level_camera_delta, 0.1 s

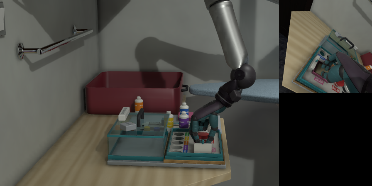R 193 481 1378, 0 100 0, -99 0 13, 8, tips 15 36 125, 24 59 125, 6 59 125, -10 40 66, -21 39 59. Base. Camera 541, 0 23 97, 100 2 0

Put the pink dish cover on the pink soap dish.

R501489500500499500501t500499500i500499500m500500500r500500499l501500500
